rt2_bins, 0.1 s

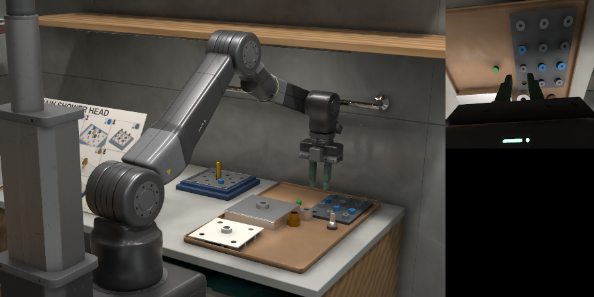R 734 -116 78, 0 0 -100, 2 -100 0, 28. Base. Camera -892 -849 677, 81 52 -27, 55 -84 1

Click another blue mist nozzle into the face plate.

0 129 115 123 128 128 128 190 128 128 128
